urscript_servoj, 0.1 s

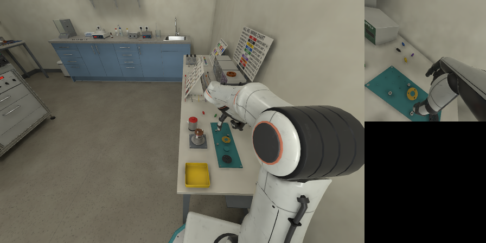R joints -17 15 101 -64 81 83, 619 27 127, 2 -1 -100, 31 -95 1, 69, tips 21 6 177, 21 130 178, 8 62 106, -14 57 94, -31 55 84. Torso joints 459. Camera 22 176 682, 72 17 -68, 23 -97 0
servoj([-0.2918, 0.2554, 1.7704, -1.1190, 1.4058, 1.4552])
rq_move(125)
set_thumb([0.021, 0.006, 0.177])
set_index([0.021, 0.130, 0.178])
set_middle([0.008, 0.062, 0.106])
set_ring([-0.014, 0.057, 0.094])
set_little([-0.031, 0.055, 0.084])
set_torso([0.459])

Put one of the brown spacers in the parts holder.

servoj([-0.3329, 0.2146, 1.7609, -1.1251, 1.4298, 1.3828])
rq_move(152)
set_thumb([0.021, 0.016, 0.177])
set_index([0.021, 0.120, 0.178])
set_little([-0.030, 0.056, 0.084])
